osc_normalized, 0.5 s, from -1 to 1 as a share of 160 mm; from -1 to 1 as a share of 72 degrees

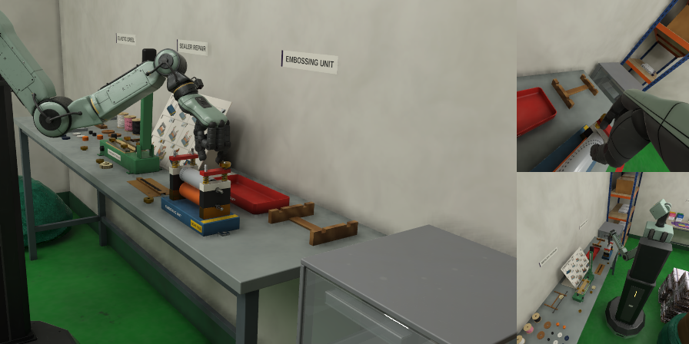R 503 493 185, 0 1 -100, 94 35 0, 20, tips 19 27 149, 20 80 149, 8 52 89, -13 49 79. Base. Camera 1737 -218 534, -79 55 -26, 57 82 3

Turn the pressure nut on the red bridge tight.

[0.229, 0.034, -0.007, 0.000, 0.000, 0.000, 0.62, 0.000, 0.000, 0.000, -0.004, 0.027, 0.006, 0.000, 0.000, 0.000, 0.000, 0.000, 0.000, -0.001, 0.000, 0.002]
